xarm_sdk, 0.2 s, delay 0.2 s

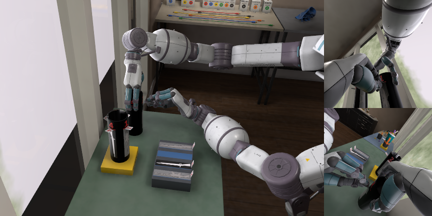R 856 -384 163, -1 -1 -100, 39 92 -1, 66, tips 22 14 154, 30 99 154, 6 101 154. L 796 -364 163, 97 -20 -15, -19 -18 -96, 0, tips 21 -50 153, 25 -66 154, 9 -56 78. Camera 1044 612 846, -24 -78 -58, -96 27 4
right.set_servo_cartesian([855.8, -383.9, 163.4, -179.3, -0.6, 156.8])
right.set_gripper_position(471)
right.move_thumb(21.9, 13.6, 153.6)
right.move_index(30.2, 98.6, 154.3)
right.move_middle(5.5, 101.3, 154.5)
left.set_servo_cartesian([796.2, -364.3, 163.4, -99.1, -12.5, -99.7])
left.set_gripper_position(0)
left.move_thumb(21.0, -49.9, 152.8)
left.move_index(25.0, -66.3, 154.4)
left.move_middle(8.7, -55.7, 78.3)

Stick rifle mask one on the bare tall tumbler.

right.set_servo_cartesian([856.0, -384.1, 160.5, -179.5, -0.7, 156.7])
right.set_gripper_position(367)
right.move_thumb(22.1, 33.5, 151.7)
right.move_index(29.9, 87.4, 152.6)
right.move_middle(5.5, 92.6, 153.6)
left.set_servo_cartesian([793.7, -363.2, 162.3, -99.1, -12.5, -99.7])
left.set_gripper_position(4)
left.move_thumb(22.2, -56.9, 150.7)
left.move_index(26.0, -60.0, 152.3)
left.move_middle(8.7, -55.8, 78.1)
